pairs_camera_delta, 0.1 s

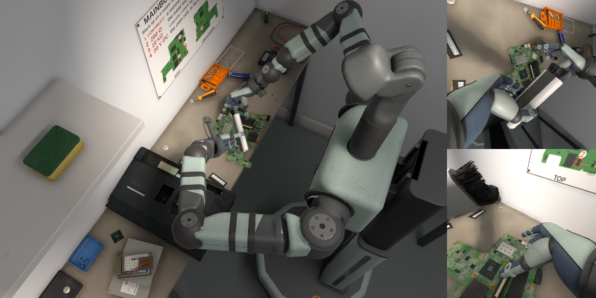R 43 -129 1386, -15 88 45, -94 -27 21, 54, tips 13 -6 105, 13 84 105, 5 37 63, -9 34 56. L 52 -46 1265, 88 -31 35, 33 -14 -93, 37, tips 13 -13 105, 18 -62 105, 4 -63 105, -10 -63 102. Base. Camera 1971, -4 -49 -87

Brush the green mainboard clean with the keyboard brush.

R: position x=-8 y=+34 z=+6 rotation rx=-0.1 ry=+0.0 rz=+0.1 grip=+1 thumb thumb_x=+0 thumb_y=+0 thumb_z=+0 index index_x=+0 index_y=+0 index_z=+0 middle middle_x=+0 middle_y=+0 middle_z=+0 ring ring_x=+0 ring_y=-1 ring_z=-1 | L: position x=+10 y=+9 z=-6 rotation rx=-12.4 ry=+5.6 rz=-22.3 grip=-16 thumb thumb_x=+3 thumb_y=-36 thumb_z=-12 index index_x=-1 index_y=+20 index_z=-5 middle middle_x=+0 middle_y=+12 middle_z=-3 ring ring_x=+1 ring_y=+4 ring_z=-1 | base forward=+0 left=+0 turn_left=+0.0
